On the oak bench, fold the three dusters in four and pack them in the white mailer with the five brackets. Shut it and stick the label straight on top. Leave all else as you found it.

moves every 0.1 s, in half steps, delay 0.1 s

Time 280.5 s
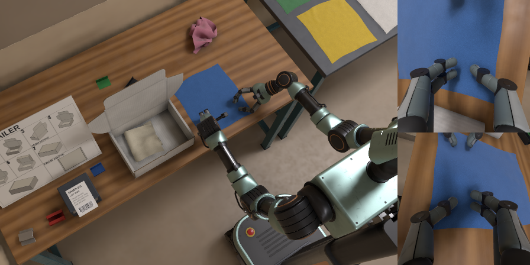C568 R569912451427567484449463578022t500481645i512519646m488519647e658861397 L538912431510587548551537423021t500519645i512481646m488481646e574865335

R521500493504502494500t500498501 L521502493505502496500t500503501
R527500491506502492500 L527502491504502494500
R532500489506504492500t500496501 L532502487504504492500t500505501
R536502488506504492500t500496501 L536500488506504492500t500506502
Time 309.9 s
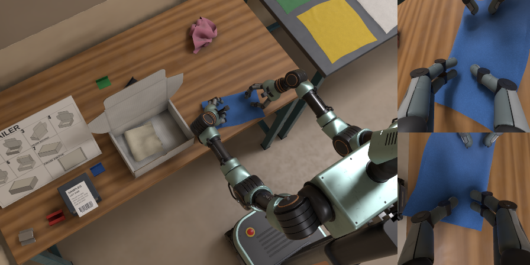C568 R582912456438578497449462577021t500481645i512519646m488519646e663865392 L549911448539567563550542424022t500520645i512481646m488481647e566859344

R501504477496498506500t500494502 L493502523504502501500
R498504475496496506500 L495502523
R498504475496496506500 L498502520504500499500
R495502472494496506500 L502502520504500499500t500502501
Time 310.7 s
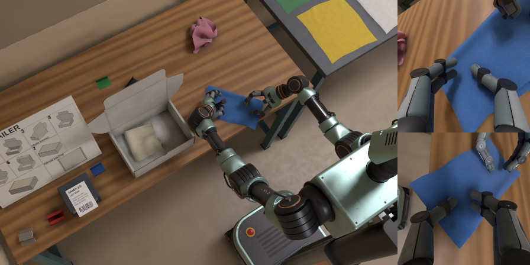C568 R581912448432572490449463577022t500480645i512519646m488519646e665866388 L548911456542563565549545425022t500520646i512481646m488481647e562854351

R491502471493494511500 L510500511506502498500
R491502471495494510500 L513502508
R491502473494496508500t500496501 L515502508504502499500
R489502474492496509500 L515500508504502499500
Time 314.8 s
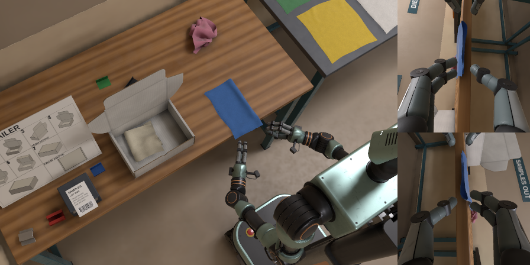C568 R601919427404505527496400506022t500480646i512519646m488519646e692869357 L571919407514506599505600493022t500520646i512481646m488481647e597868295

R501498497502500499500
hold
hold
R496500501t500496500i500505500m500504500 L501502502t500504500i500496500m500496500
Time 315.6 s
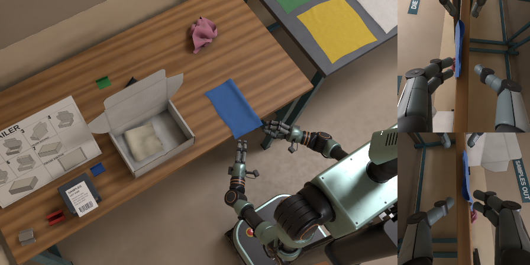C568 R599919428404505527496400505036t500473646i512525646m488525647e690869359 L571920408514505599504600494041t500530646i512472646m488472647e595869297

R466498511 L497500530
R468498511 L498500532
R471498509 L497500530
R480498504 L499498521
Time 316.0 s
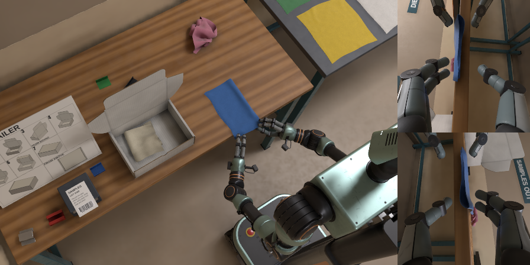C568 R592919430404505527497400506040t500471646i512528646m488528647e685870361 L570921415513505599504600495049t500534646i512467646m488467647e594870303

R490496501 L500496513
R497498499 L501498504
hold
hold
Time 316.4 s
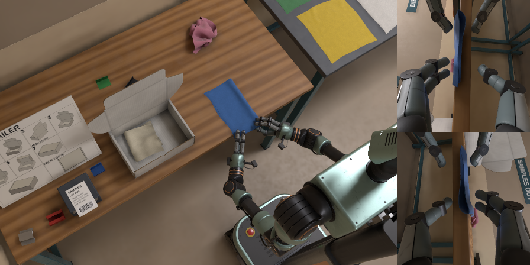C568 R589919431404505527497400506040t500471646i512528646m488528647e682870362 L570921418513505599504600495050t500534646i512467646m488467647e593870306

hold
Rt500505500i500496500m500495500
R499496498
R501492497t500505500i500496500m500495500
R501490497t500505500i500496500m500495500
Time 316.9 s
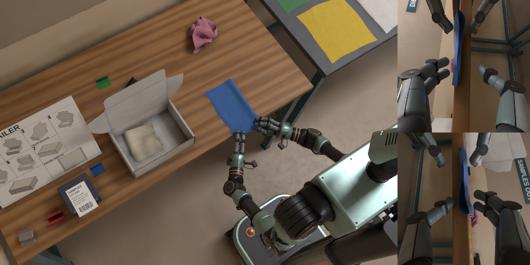C568 R589919431404505527497400506033t500475646i512525646m488524647e682870362 L570921418513505599504600495050t500534646i512467646m488467647e593870306

R501488497502500499500t500505500i500496500m500495500
R501488497t500505500i500496500m500495500
R501488497t500505500i500496500m500495500
R502488499t500505500i500496500m500495500
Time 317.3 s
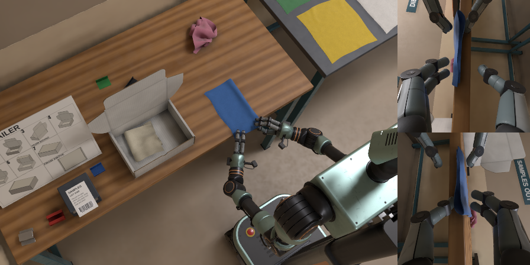C568 R589917431404505527496400506022t500481646i512520646m488518647e683870361 L570921418513505599504600495050t500534646i512467646m488467647e593870306

Rt500505500i500496500m500495500
R501494497t500505500i500496500m500495500
Rt500505500i500496500m500495500
Rt500505500i500496500m500495500
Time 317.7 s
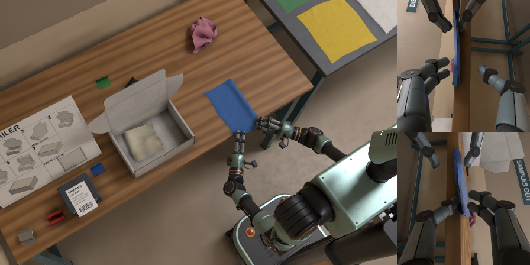C568 R589915431404505527496400506010t500487646i512515646m488512647e683869360 L570921418513505599504600495050t500534646i512467646m488467647e593870306

Rt500505500i500496500m500495500
Rt500505500i500496500m500495500
Rt500505500i500496500m500495500
Rt500505500i500496500m500495500
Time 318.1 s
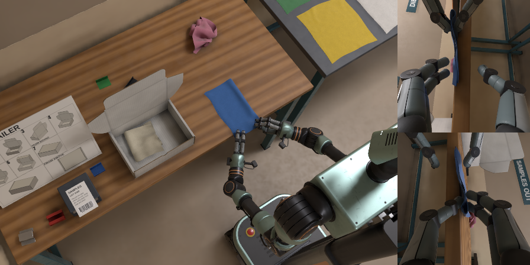C568 R589916431404505527496400506000t500492646i512511646m488508647e683869360 L570921418513505599504600495050t500534646i512467646m488467647e593870306

Rt500506499i500495500m500494499
Rt500506499i500495500m500493499
Rt500503499i500494500m500496499
Ri500493499
Rt500503498i500492499m500497498
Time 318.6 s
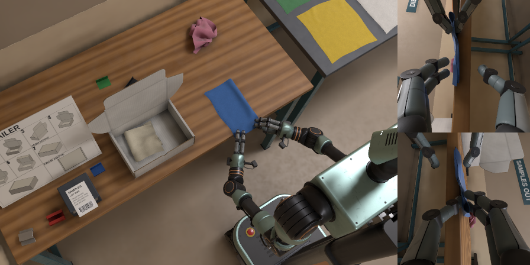C568 R589915431404505527496400506000t500492648i512508648m488507649e683869360 L570921418513505599504600495050t500534646i512467646m488467647e593870306

Rt500509496i500494497m500493497
Rt500517492i500489494m500487494
Rt500524487i500484491m500481491
R503498497500498500500t500526485i500482490m500479489
Ri500482491
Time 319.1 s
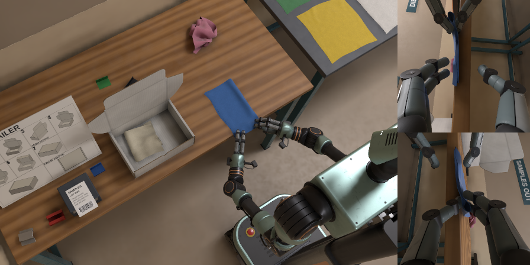C568 R589915431404505527496400506000t500494647i512506647m488507648e683869360 L570921418513505599504600495050t500534646i512467646m488467647e593870306

R506500494499496498500m500479490
R509500489499496498500
R509500489500496500500
R506500492
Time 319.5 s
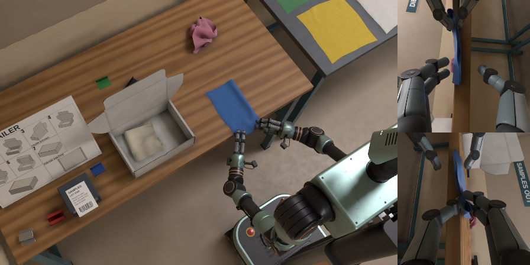C568 R590916429403506524495400506000t500494647i512506647m488506648e684869360 L570921418513505599504600495050t500534646i512467646m488467647e593870306

R503498497500498500500
hold
hold
hold
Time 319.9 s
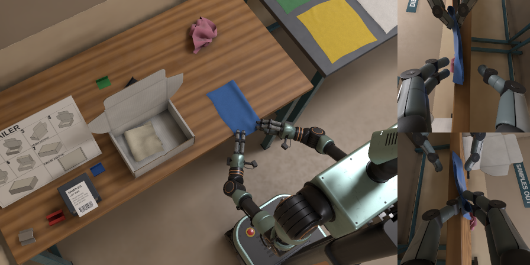C568 R590916429403506523495400506000t500494647i512506647m488506648e685869360 L570921418513505599504600495049t500534646i512467646m488467647e593870306

Lt500497500i500502500m500503500
L502496499t500495500i500505500m500505500
L502492499t500495500m500505500
L504488499t500495500i500505500m500505500
L504486499t500495500i500505500m500505500
L504486499t500495500i500505500m500505500
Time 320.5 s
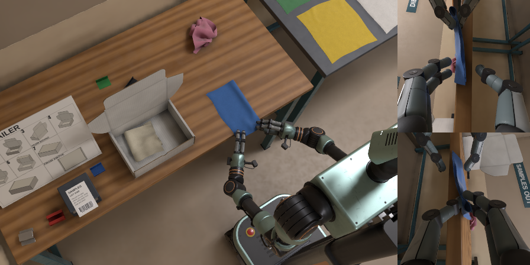C568 R590916429403506523495400506000t500494647i512506647m488506648e685869360 L570920418513505599504600495040t500529646i512472646m488472647e594870305

L502486499498500501500t500495500i500505500m500505500
L502484499t500495500i500505500m500505500
L504486499t500495500i500505500m500505500
L504488499t500495500i500505500m500505500
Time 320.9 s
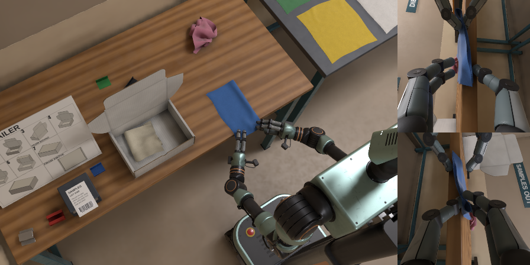C568 R590916429403506523495400506000t500494647i512506647m488506648e685869360 L570917418513506599503600494028t500523646i512478646m488478647e596869304

L502490499t500495500i500505500m500505500
L502494499t500495500i500505500m500505500
Lt500495500i500505500m500505500
Lt500495500i500505500m500505500
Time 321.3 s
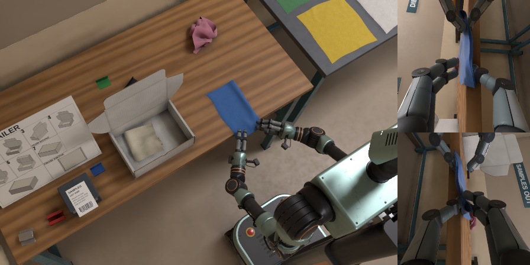C568 R590916429403506523495400506000t500494647i512506647m488506648e685869360 L571916418513506599503600494016t500517646i512483646m488484647e597869303

Lt500495500i500505500m500505500
Lt500495500i500505500m500505500
Lt500495500i500505500m500505500
Lt500495500i500505500m500506500
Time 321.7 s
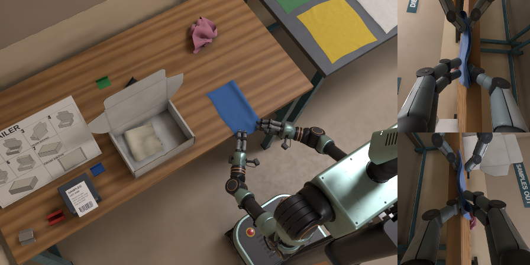C568 R590916429403506523495400506000t500494647i512506647m488506648e685869360 L571916418513506599503600494005t500511646i512489647m488489647e597869303

Lt500495500i500505500m500506500
Lt500494500i500505500m500506500
Lt500493499i500506500m500508499
Lt500498498i500507499
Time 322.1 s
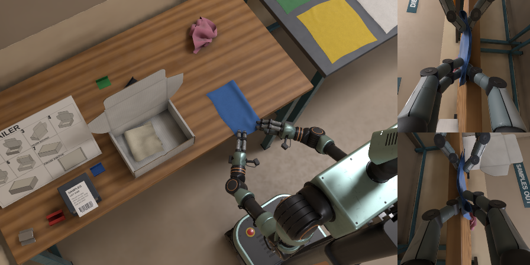C568 R590916429403506523495400506000t500494647i512506647m488506648e685869360 L571916418513506599503600494000t500508647i512492648m488492649e597869303

Lt500491496i500507497m500509496
Lt500482491i500513494m500515493
Lt500474487i500517491m500520490
Lt500473485i500519490m500521489
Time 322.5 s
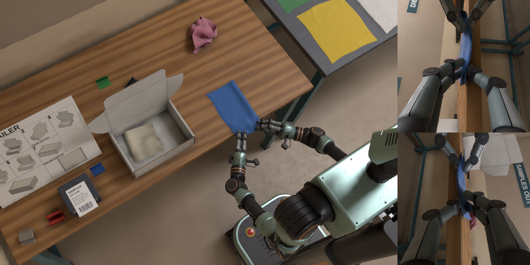C568 R590916429403506523495400506000t500494647i512506647m488506648e685869360 L571915418513506599503600494000t500508647i512494648m488494648e597869303

hold
hold
hold
R500492500 L502492499499502498500
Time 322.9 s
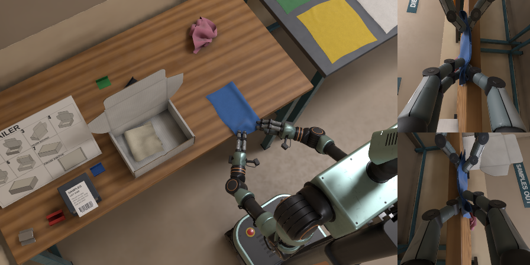C568 R590916429403506523495400506000t500494647i512506647m488506648e685869360 L571916418513506599503600494000t500507647i512494648m488495648e597869303

R500484500498498501500 L502484499
R500468500496498499500 L501468497497502497500
R503454501496498499500 L501456497497504497500
R501442502496498499500 L501444497497504497500
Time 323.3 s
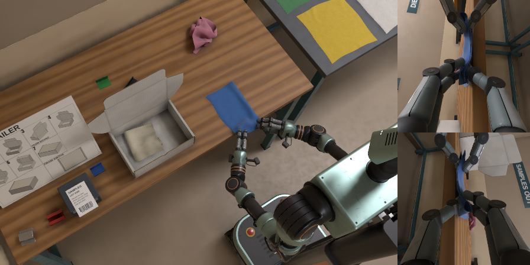C568 R590911429403507522495400507000t500494647i512506647m488506648e686869359 L571911418515507599505600492000t500507647i512494648m488495648e598869301

R500438500495496497500 L501440497497506497500
R498432501495496497500 L500436500496506495500
R498432501496496499500 L500434500497506497500
R499432503496496499500 L501436497497504497500
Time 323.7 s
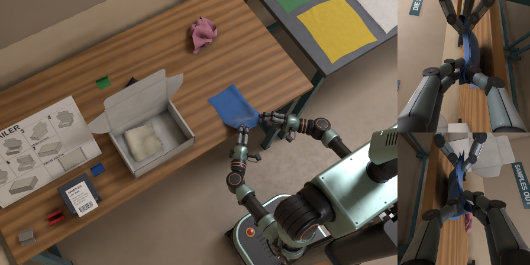C568 R590897429402509519493401511000t500494647i512506647m488506648e688868354 L571897418519510598508599489000t500507647i512494648m488495648e600868297

R499432503496496499500 L501434497497504497500
R500434500496496499500 L500434500497506497500
R500434500496496499500 L500434500497506497500
R500434500497496499500 L501436497499504496500
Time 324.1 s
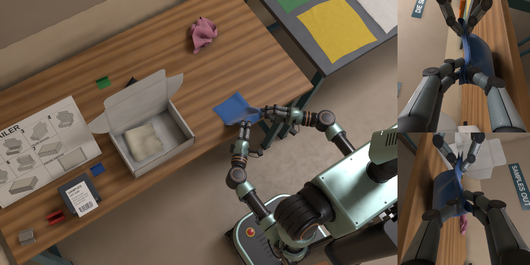C568 R590885430402511517491401514000t500494647i512506647m488506648e688868353 L571886418523512597509599486000t500506647i512494648m488495648e601868296

R502430499497496499500 L501434497499504498500
R503434497497496499500 L503438497499504498500
R501434497498494501500 L503436497499506498500
R501434497498494501500 L503436495499506498500
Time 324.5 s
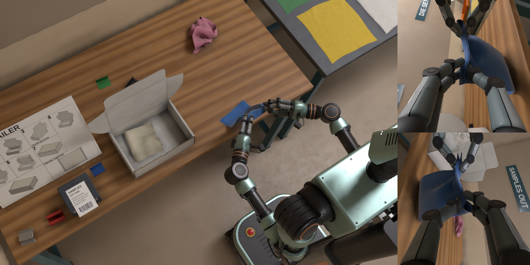C568 R590869430402512513490402516000t500494647i512506647m488506648e687868354 L571871418526513596511598484000t500506647i512494648m488495648e601868296

R503434497498496501500 L503436495
R503438497498496501500 L503442495499504498500
R503446497498496501500 L504448494499504498500
R503462497 L503462495
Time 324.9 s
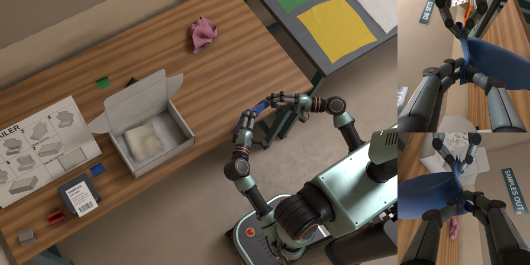C568 R590858429401513510489402517000t500494647i512506647m488506648e687869356 L572860417529513595512598483000t500506647i512494648m488495648e599868297

R503476497500498500500 L501478496500502500500
L501488497
hold
R501498497
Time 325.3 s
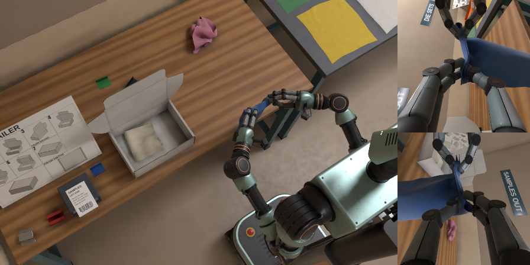C568 R590854429401513509489402517000t500494647i512506647m488506648e686869358 L572856417530513594512598483000t500506647i512494648m488495648e598869298

hold
hold
hold
hold
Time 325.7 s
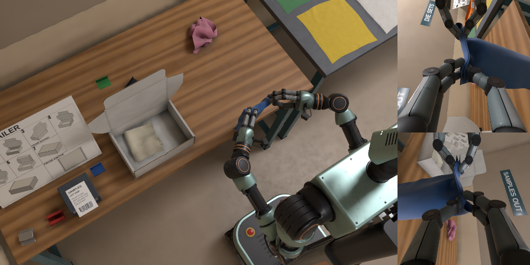C568 R590854429401513509489402517000t500494647i512506647m488506648e686869358 L572856417530513594512598483000t500506647i512494648m488495648e598869298

hold
hold
hold
hold
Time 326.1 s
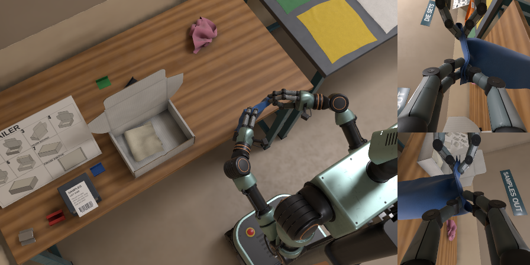C568 R590854429401513509489402517000t500494647i512506647m488506648e686869358 L572856417530513594512598483000t500506647i512494648m488495648e598869298

hold
hold
hold
R504498494 L504498492
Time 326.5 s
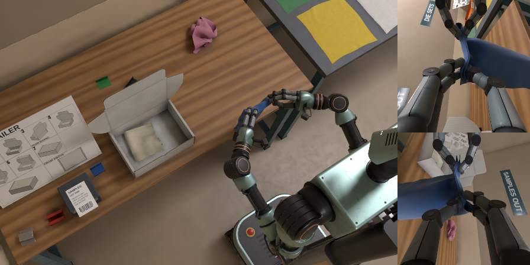C568 R590854429401513509489402517000t500494647i512506647m488506648e686869358 L572856417530513594512598483000t500506647i512494648m488495648e598869298

R510500486501500502500 L510500484
R518502473503498501500 L517504474503502501500
R524508465503498503500 L522508465505504503500
R524516465503498503500 L524516463505504503500
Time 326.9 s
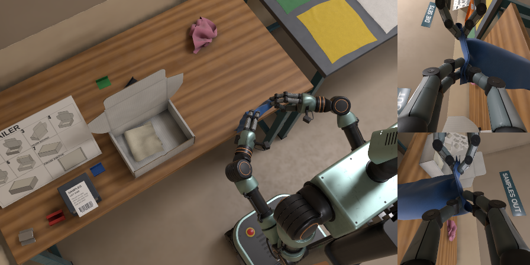C568 R593855425401512508489402516000t500494647i512506647m488506648e688868355 L574857413531512594511598484000t500506647i512494648m488495648e600868295

R523526467 L522526465
R520540472503498501500 L518538471503502501500
R516552478500498500500 L515550476500502500500
R508558487497500497500 L508556487497500499500
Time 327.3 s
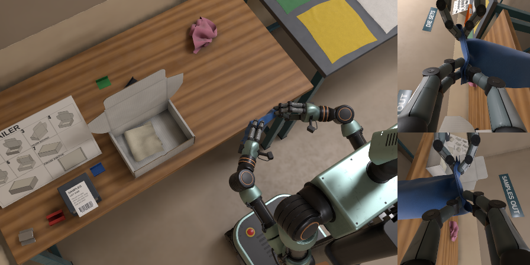C568 R597863419401511507491402515000t500494647i512506647m488506648e695866346 L579865406532511594510598485000t500506647i512494648m488495648e603865286

R501556497492502494500 L501556497492498496500
R496552506489504493500 L497552503490498495500
R492544513491504492500 L493544511489496493500
R483534525491504492500 L484536522487494494500
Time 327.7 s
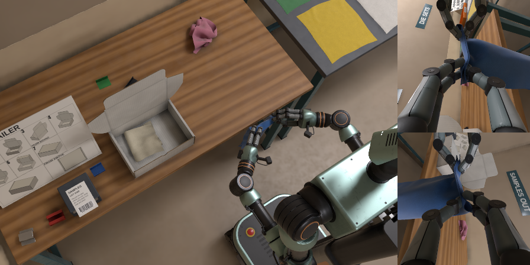C568 R597873419401515508487403520000t500494647i512506647m488506648e695865346 L578875406531515594513597481000t500506647i512494648m488495648e604865285

R476526537491506490500 L478528535488494496500
R471522545491506490500 L470522544488494496500
R469520548491506490500 L469520546488494496500
R469516546491506492500 L469518546488494496500
